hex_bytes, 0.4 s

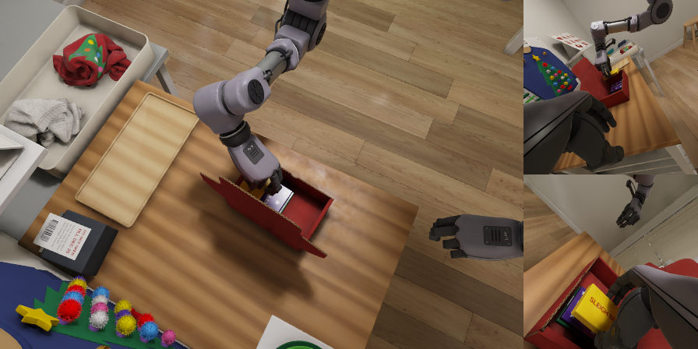R -28 782 266, -7 97 -22, 80 -8 -59, 49, tips 13 8 124, 23 72 125, 5 73 125, -12 43 55, -28 41 51. L 356 737 129, -14 99 2, 97 14 -18, 31, tips 15 -23 125, 23 -70 125, 5 -70 125, -11 -40 66, -27 -38 59. Base. Camera 890, -3 94 34, 100 3 0

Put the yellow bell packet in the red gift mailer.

8718B7A737EB7FF7B6A368168017FF800800800800800800800800800800800800800800800800800800ABF800800800800800800800800800800800800800800800800800800
